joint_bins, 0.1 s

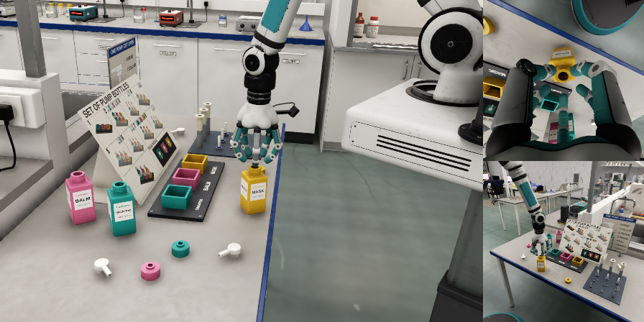R joints -4 36 123 1 21 -87, 481 33 156, 0 0 -100, -2 100 0, 48, tips 0 -32 146, 30 -10 146, 19 26 146, -19 26 146, -30 -10 147. Torso joints 868. Base. Camera -153 900 633, 56 -71 -42, -77 -63 4

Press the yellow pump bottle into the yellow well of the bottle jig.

128 131 127 128 126 128 78 128 128 128 128 128 128 128 128 128 128 128 128 128 128 128 128 128 128 128
